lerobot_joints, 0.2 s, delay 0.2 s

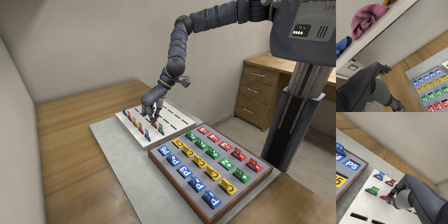R joints 69 53 -94 96 33 -53 76, 604 -291 927, 6 0 -100, 98 -18 6, 0, tips 15 38 126, 16 53 126, 7 44 74, -10 40 66, -21 39 60. L joints 102 25 -66 90 67 -102 58, 580 82 1329, 0 0 -100, -100 0 0, 96, tips 15 12 123, 21 -106 124, 4 -106 125, -13 -107 122, -28 -104 102. Torso joints 799. Base. Camera 917 211 1325, -52 -67 -53, -78 63 -3
{"right_j1.pos": 68.7, "right_j2.pos": 53.5, "right_j3.pos": -93.6, "right_j4.pos": 95.5, "right_j5.pos": 33.2, "right_j6.pos": -53.0, "right_j7.pos": 76.2, "right_grip.pos": 0, "right_thumb_x.pos": 14.6, "right_thumb_y.pos": 37.6, "right_thumb_z.pos": 125.6, "right_index_x.pos": 16.5, "right_index_y.pos": 52.9, "right_index_z.pos": 126.0, "right_middle_x.pos": 6.5, "right_middle_y.pos": 43.8, "right_middle_z.pos": 74.3, "right_ring_x.pos": -9.7, "right_ring_y.pos": 40.2, "right_ring_z.pos": 65.9, "right_little_x.pos": -21.5, "right_little_y.pos": 38.9, "right_little_z.pos": 59.8, "left_j1.pos": 102.2, "left_j2.pos": 24.7, "left_j3.pos": -66.3, "left_j4.pos": 90.0, "left_j5.pos": 67.2, "left_j6.pos": -101.9, "left_j7.pos": 58.3, "left_grip.pos": 100, "left_thumb_x.pos": 15.0, "left_thumb_y.pos": 12.0, "left_thumb_z.pos": 123.1, "left_index_x.pos": 21.1, "left_index_y.pos": -105.6, "left_index_z.pos": 124.2, "left_middle_x.pos": 4.0, "left_middle_y.pos": -106.2, "left_middle_z.pos": 125.3, "left_ring_x.pos": -12.6, "left_ring_y.pos": -106.9, "left_ring_z.pos": 121.5, "left_little_x.pos": -28.2, "left_little_y.pos": -104.4, "left_little_z.pos": 102.2, "t1.pos": 799.5, "forward.pos": 0.0, "left.pos": 0.0, "turn_left.pos": 0.0}

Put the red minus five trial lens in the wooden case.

{"right_j1.pos": 70.3, "right_j2.pos": 54.2, "right_j3.pos": -93.6, "right_j4.pos": 97.0, "right_j5.pos": 34.6, "right_j6.pos": -54.2, "right_j7.pos": 75.4, "right_grip.pos": 0, "right_thumb_x.pos": 15.6, "right_thumb_y.pos": 46.6, "right_thumb_z.pos": 121.5, "right_index_x.pos": 17.4, "right_index_y.pos": 45.2, "right_index_z.pos": 123.1, "right_middle_x.pos": 6.5, "right_middle_y.pos": 43.8, "right_middle_z.pos": 70.3, "right_ring_x.pos": -9.7, "right_ring_y.pos": 40.2, "right_ring_z.pos": 62.1, "right_little_x.pos": -20.4, "right_little_y.pos": 39.5, "right_little_z.pos": 55.9, "left_j1.pos": 102.2, "left_j2.pos": 24.8, "left_j3.pos": -66.2, "left_j4.pos": 90.3, "left_j5.pos": 67.2, "left_j6.pos": -101.9, "left_j7.pos": 58.4, "left_grip.pos": 100, "left_thumb_x.pos": 15.0, "left_thumb_y.pos": 12.0, "left_thumb_z.pos": 123.1, "left_index_x.pos": 21.1, "left_index_y.pos": -105.6, "left_index_z.pos": 124.2, "left_middle_x.pos": 4.0, "left_middle_y.pos": -106.2, "left_middle_z.pos": 125.3, "left_ring_x.pos": -12.6, "left_ring_y.pos": -106.9, "left_ring_z.pos": 121.5, "left_little_x.pos": -28.1, "left_little_y.pos": -104.4, "left_little_z.pos": 102.2, "t1.pos": 800.1, "forward.pos": -0.2, "left.pos": 0.0, "turn_left.pos": 0.0}
